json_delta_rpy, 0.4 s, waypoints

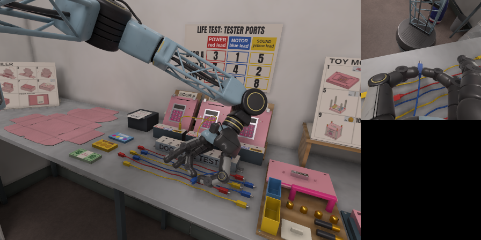R 564 269 49, -65 -23 -73, -46 88 14, 6, tips 0 -17 157, 30 97 176, 0 12 160, -30 97 175. Base. Camera 375 -188 402, 27 90 -34, 96 -27 5

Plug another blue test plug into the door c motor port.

{"arm": {"position": {"x": 31.0, "y": -21.5, "z": 76.1}, "rotation": {"roll": 6.4, "pitch": -13.6, "yaw": 4.1}, "grip": 0.00, "thumb": {"thumb_x": 0.0, "thumb_y": 10.0, "thumb_z": -6.0}, "index": {"index_x": 0.0, "index_y": -2.3, "index_z": 1.0}, "middle": {"middle_x": 0.0, "middle_y": -16.0, "middle_z": -10.0}, "ring": {"ring_x": 0.0, "ring_y": -2.0, "ring_z": 1.4}}, "base": {"forward": -0.1, "left": 0.0, "turn_left": 0.0}}
